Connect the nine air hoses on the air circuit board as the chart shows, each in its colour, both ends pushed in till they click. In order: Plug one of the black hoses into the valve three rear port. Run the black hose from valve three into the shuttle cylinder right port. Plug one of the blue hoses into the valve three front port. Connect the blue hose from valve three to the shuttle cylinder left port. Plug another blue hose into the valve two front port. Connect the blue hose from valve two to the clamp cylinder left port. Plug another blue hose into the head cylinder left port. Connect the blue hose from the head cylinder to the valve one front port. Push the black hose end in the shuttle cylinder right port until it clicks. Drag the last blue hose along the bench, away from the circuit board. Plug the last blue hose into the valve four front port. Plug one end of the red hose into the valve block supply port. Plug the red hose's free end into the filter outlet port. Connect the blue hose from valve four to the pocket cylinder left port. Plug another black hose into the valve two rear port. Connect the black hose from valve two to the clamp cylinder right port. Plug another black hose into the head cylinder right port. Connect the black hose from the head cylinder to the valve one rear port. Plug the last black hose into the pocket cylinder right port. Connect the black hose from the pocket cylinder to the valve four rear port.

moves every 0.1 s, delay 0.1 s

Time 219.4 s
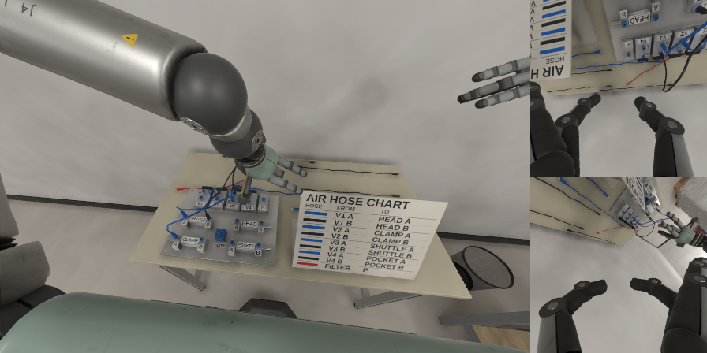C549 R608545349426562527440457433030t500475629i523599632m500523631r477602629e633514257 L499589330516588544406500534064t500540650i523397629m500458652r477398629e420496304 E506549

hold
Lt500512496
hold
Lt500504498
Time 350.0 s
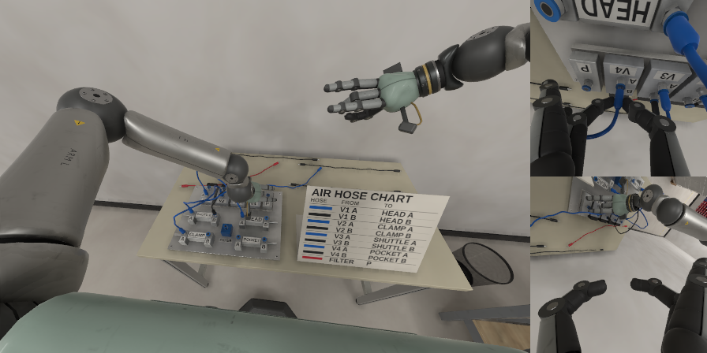C549 R548558354426562527434441453031t500475629i523602630m500523630r477602629e635528265 L488651356510584553401507508005t500512644i523411640m500489646r477422645e420544324 E506549

L498510498t500476487m500538475
hold
hold
L498503498
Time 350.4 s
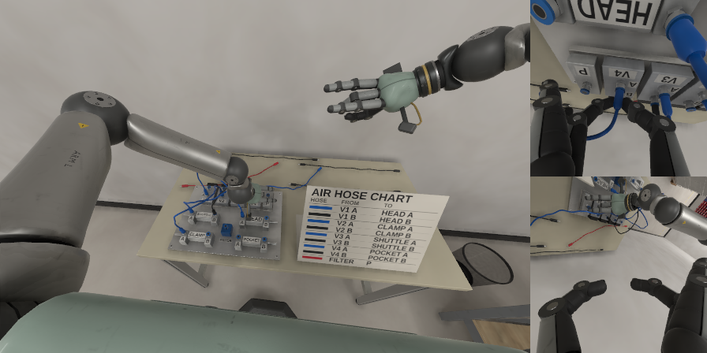C549 R548558354426562527434441453031t500475629i523602630m500523630r477602629e635528265 L488653357510584553401507508004t500511644i523411640m500489646r477423645e420546325 E506549

L498500498
L498498498
L498497498
hold
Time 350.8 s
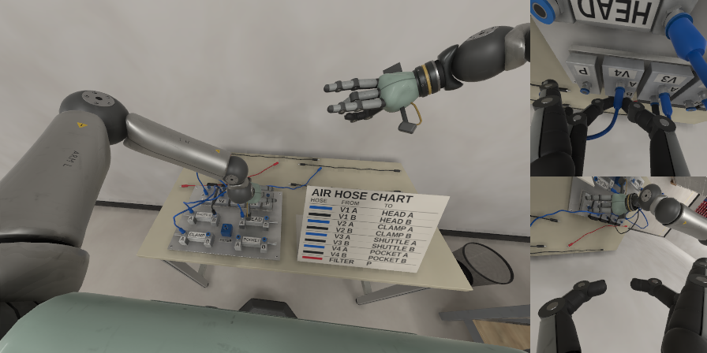C549 R548558354426562527434441454031t500475629i523602630m500523630r477602629e635528265 L488653356510584553401507508004t500511644i523411640m500489646r477423645e420545324 E506549

hold
Lt500477488m500537477r500499500
Lt500486493i500496497m500525486r500492496
Lt500501499m500504497r500484492
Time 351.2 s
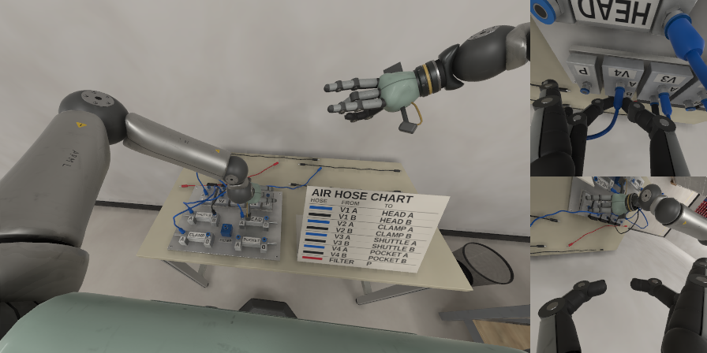C549 R548558354426562527434441454031t500475629i523602630m500523630r477602629e635528264 L488653356510584553401507508005t500511644i523411640m500489646r477422645e420545324 E506549

Lt500510501i500489491m500492500r500481488
Lt500511501i500489491m500490500r500484490
Lt500510501m500490500r500488491
Lt500505501i500493494m500495501
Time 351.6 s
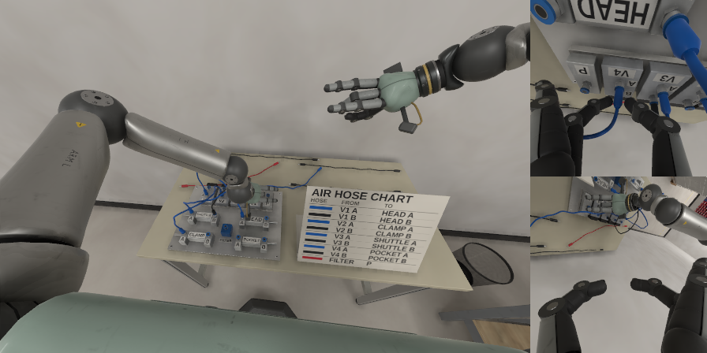C549 R548558354426562527434441453031t500475629i523602630m500523630r477602629e636528265 L488652356510584553401507508020t500519644i523405635m500482646r477402633e420545324 E506549

Lt500501500i500494495m500499500
L499499499i500494495
L499498496i500496496
L499496492i500497497m500501500
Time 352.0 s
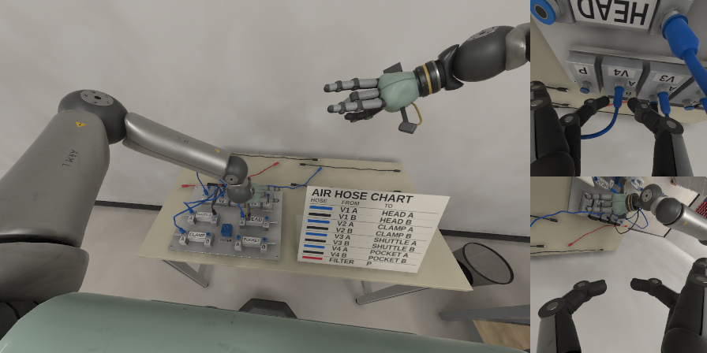C549 R548558354426562527434441454031t500475629i523602630m500523630r477602629e635528265 L488652356510584553401507508025t500522645i523399631m500479646r477398630e420545324 E506549

L500493486e504493500
L502489481e507492501
L506485476e510491501
L510483473
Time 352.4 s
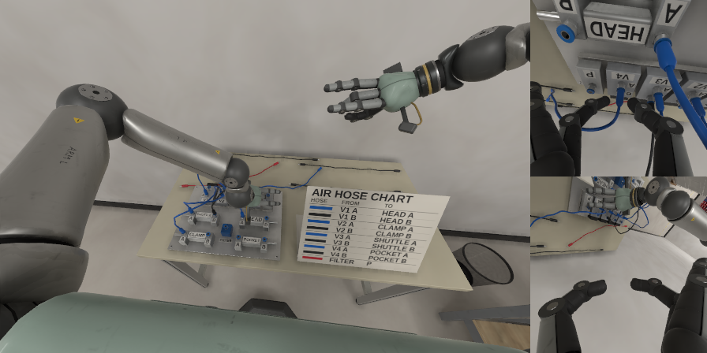C549 R548558354426562527434441453031t500475629i523602630m500523630r477602629e636528265 L489649350510584553401507508024t500522645i523398629m500480646r477398630e421543324 E506549

L514480470
L516476469
L514471473500500500500e528476499
L511463478e528460493
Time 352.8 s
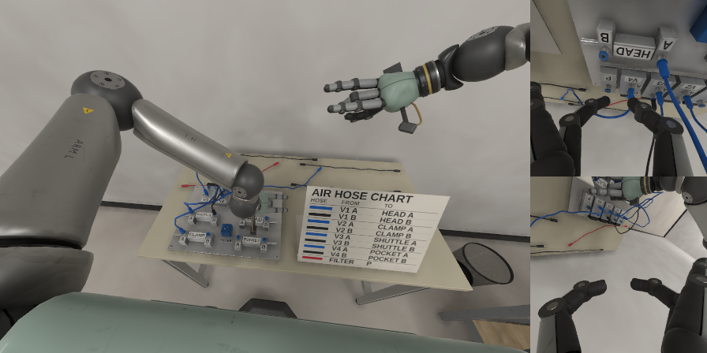C549 R548558354426562527434441454031t500475629i523602630m500523630r477602629e635528265 L495640337511584553401507509024t500522645i523397629m500480646r477398630e430537325 E506549

L506452487e513450487
L502444494500500500500e500441479
L500440497e489441473
L499438498e480451472
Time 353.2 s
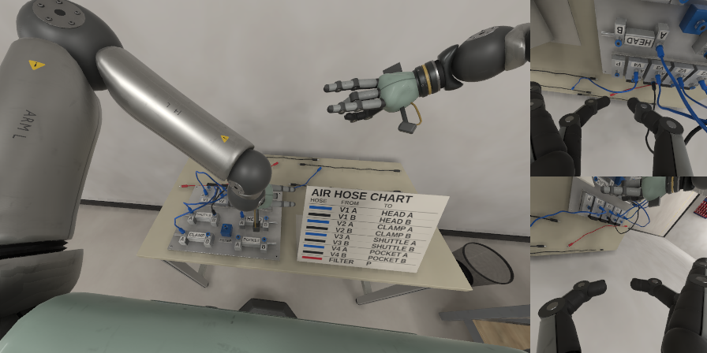C549 R548558354426562527434441453031t500475629i523602630m500523630r477602629e635528265 L497619333510584553401507509024t500522645i523397629m500480646r477398630e437516320 E506549

L499439498e475463474
L499444499e476471476
L500458500e483481482
L500475500e490490490
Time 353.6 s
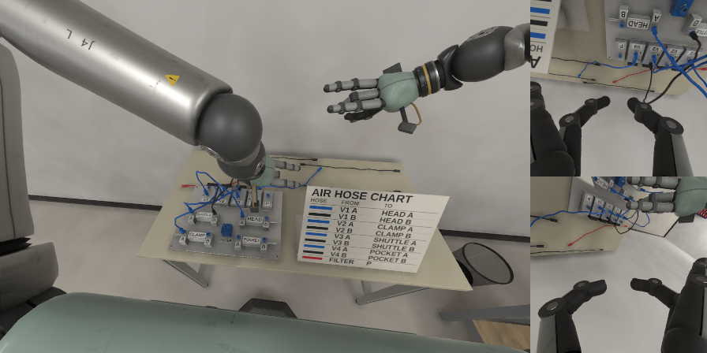C549 R548558354426562527434441453031t500475629i523602630m500523630r477602629e635528265 L497594333510584553401507509024t500522645i523397629m500480646r477398630e428498308 E506549

L500488500
hold
hold
hold
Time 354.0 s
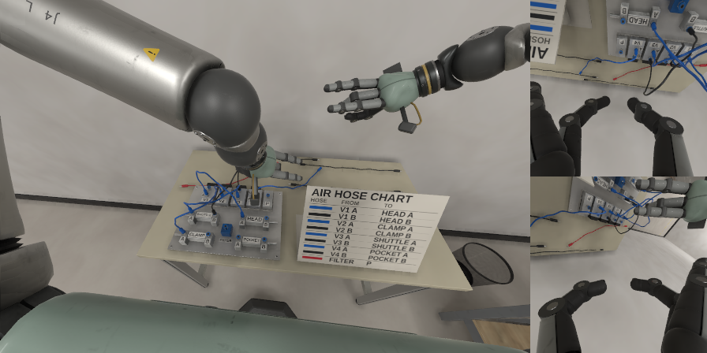C549 R548558354426562527434441454031t500475629i523602630m500523630r477602629e635528265 L497590333510584553401506509024t500522645i523397629m500480646r477398630e425495305 E506549

L498499498
hold
Lt500504502m500496502
Lt500519505m500481504
Lt500536505m500462504
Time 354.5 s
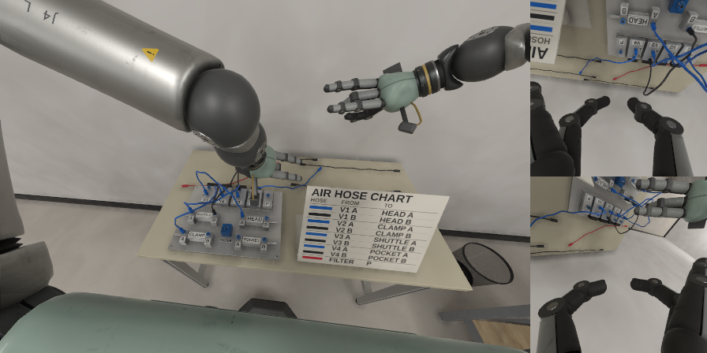C549 R548558354426562527434441453031t500475629i523602630m500523630r477602629e635528265 L497590333510584553401506509025t500522645i523397629m500479647r477398630e425495305 E506549

Lt500547499m500454499
Lt500538497m500462496
hold
Lt500514496
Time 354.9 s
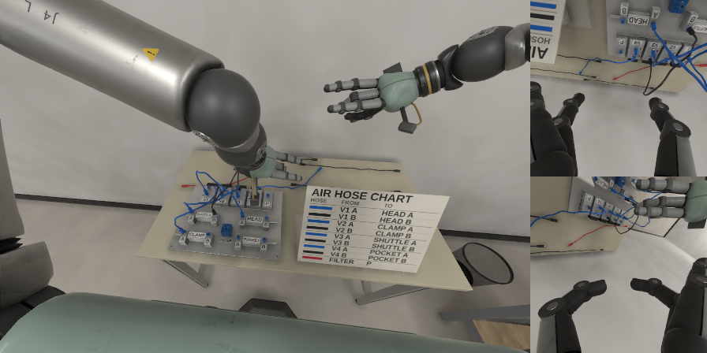C549 R548558354426562527434441454031t500475629i523602630m500523630r477602629e635528265 L497590333510584553401506509109t500562649i523397629m500435649r477398630e425495305 E506549

hold
hold
Rt500497504m500503504 Lt500502499
Rt500487512m500516513
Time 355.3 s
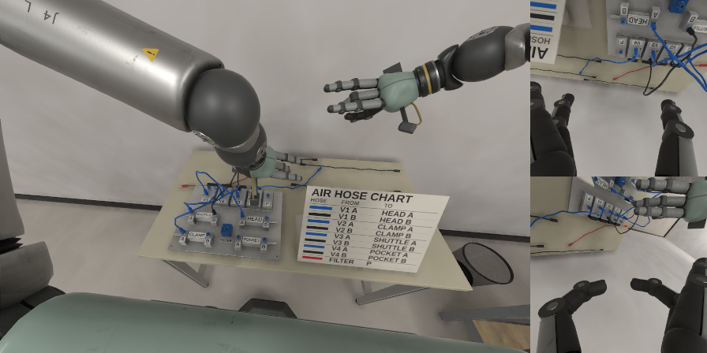C549 R548558354426562527434441454031t500475629i523602630m500523630r477602629e635528265 L497590333510584553401506509126t500575646i523397629m500426647r477398630e425495305 E506549

Rt500468517m500534517
Rt500455513m500544512
Rt500462506m500531505
Rt500476500m500520499
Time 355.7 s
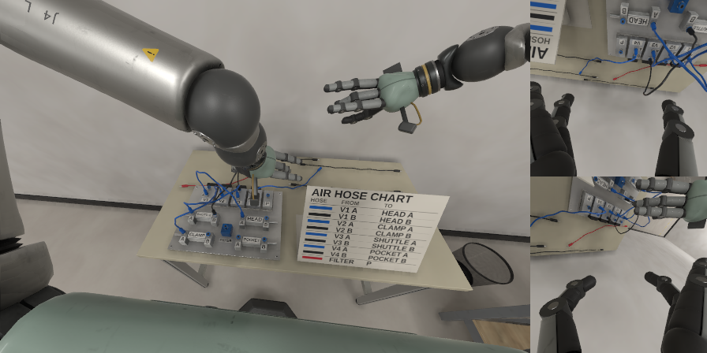C549 R548558354426562527434441454087t500450646i523602630m500554648r477602629e635528265 L497590333510584553401506509126t500575645i523397629m500426647r477398630e425495305 E506549

Rt500489498
hold
Rt500499500m500499500 Lt500499500m500501500
R499499499499501501500t500504500m500495500 L495496501500501500500t500496500m500504500
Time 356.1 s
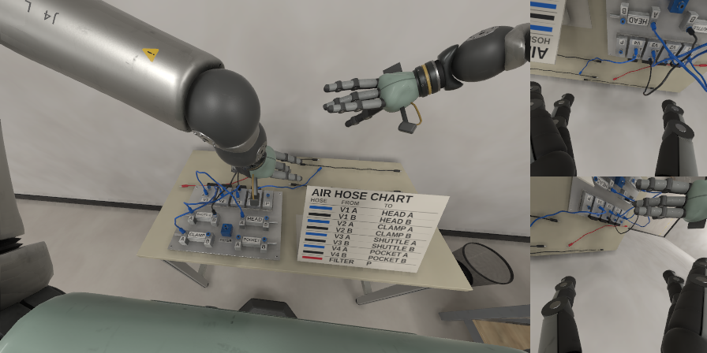C549 R548558354426562527434441454126t500425645i523602630m500574647r477602629e635528265 L497590333510584553401506509126t500575645i523397629m500426647r477398630e425495305 E506549

R499499499496503502500t500508500m500492500 L491490503499503502500t500493500m500507500
R498499499492507503500t500510500m500490500 L482481507497507504500t500490500m500510500
R498499498487511504500t500510499m500490499 L473471512495510507500t500490499m500510499e461496481
R498499498484514506500t500509499m500489499 L465465516494513508500t500491499m500510499e460490471
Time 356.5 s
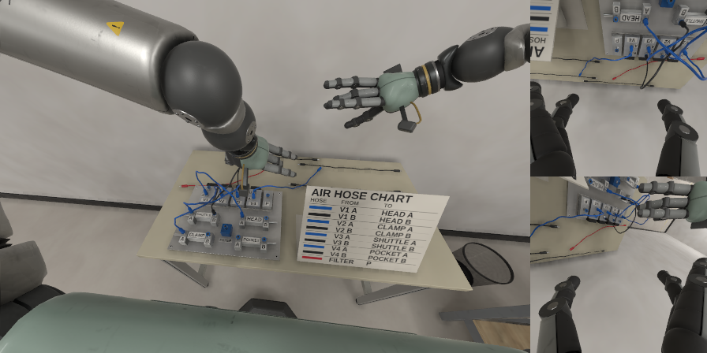C549 R548558354426561527433435464113t500433646i523602630m500564647r477602629e635528265 L492584335510586549401502516114t500567646i523397629m500435647r477398630e418495303 E506549

R499499498482515507500t500507500m500489500 L461462519494515509500t500492499m500510499e462493471
R500499498481516507500t500506499m500489500 L458467520493517509500t500494500m500510500e466502479
R500500499481516507500t500506500m500489501 L455475522492519510500t500494500m500511500e472507486
R499500500481516507500t500507499m500488500 L453490524492521509500t500493500m500512498e478510492
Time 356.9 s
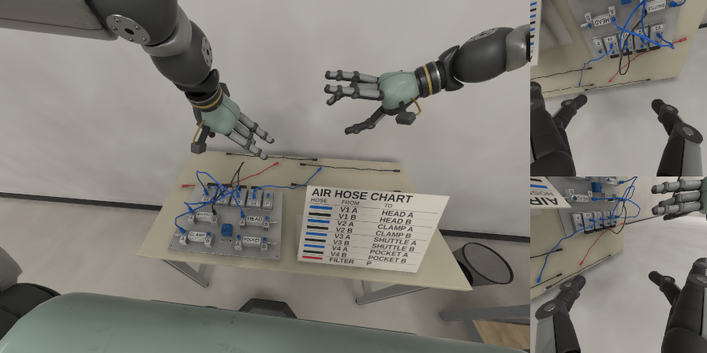C549 R549558354426561527436423499092t500442645i523602630m500551647r477602629e636529266 L476570344509592538408493539093t500559645i523397629m500447646r477398630e401493291 E506549

R499500500481516507500t500508500m500488500 L452505525492521509500t500492500m500512494e482512498
R499499499481516506500t500509500m500489500 L452517525493522508500t500492500m500512489e486514503
R500499498481516507500t500509500m500489500 L452524524494522507500t500491500m500511486e489516505
R500499498482516507500t500509500m500488500 L451528524494523506500t500491497m500510490e492515507
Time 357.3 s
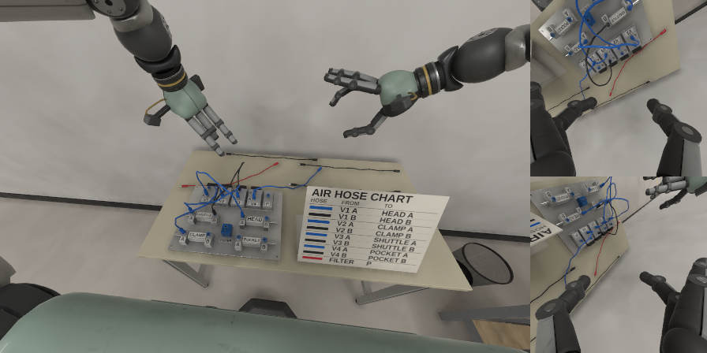C549 R549558354426562527448422536071t500450645i523602630m500538647r477602629e636530266 L455573355508597524427489567070t500551645i523397629m500463639r477398630e392498289 E506549

R500499498482515507500t500509500m500488500 L452529523494523506500t500491493m500510494e495516510
R500499498482515507500t500509500m500495500 L453531523495523506500t500491490m500510498e497517513
R500500498483514506500t500509500m500495500 L456534522496522505500t500491487m500506499e501516515
R500499498487511505500t500510500m500496500 L460539520497520504500t500490489m500505500
